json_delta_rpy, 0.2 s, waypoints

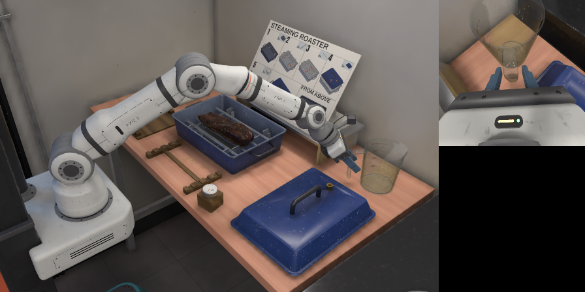R 784 -390 947, 52 -44 -74, -64 -77 0, 44. Base. Camera -194 -1014 1781, 49 66 -57, 80 -60 -2

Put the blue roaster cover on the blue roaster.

{"arm": {"position": {"x": 0.1, "y": 0.0, "z": 0.3}}}
